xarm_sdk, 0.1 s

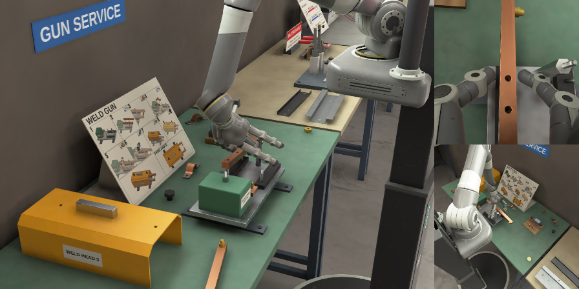R 407 184 95, -1 -62 -79, -100 -6 6, 32, tips 0 -29 176, 30 125 157, 0 27 178, -30 124 158. Base. Camera -301 1594 851, 45 -79 -42, -87 -49 0
arm.set_servo_cartesian([407.0, 184.0, 95.0, 175.7, -38.0, -84.0])
arm.set_gripper_position(178)
arm.move_thumb(0.0, -28.6, 176.1)
arm.move_index(30.3, 124.6, 157.1)
arm.move_middle(0.0, 26.6, 178.2)
arm.move_ring(-30.3, 124.0, 157.7)
base.move(0.0, 0.0, 0.0)

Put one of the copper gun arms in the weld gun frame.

arm.set_servo_cartesian([406.5, 188.4, 111.8, 175.7, -38.0, -84.0])
arm.set_gripper_position(177)
arm.move_thumb(0.0, -28.5, 176.2)
arm.move_index(30.3, 124.2, 157.7)
arm.move_middle(0.0, 26.7, 178.2)
arm.move_ring(-30.3, 124.2, 157.7)
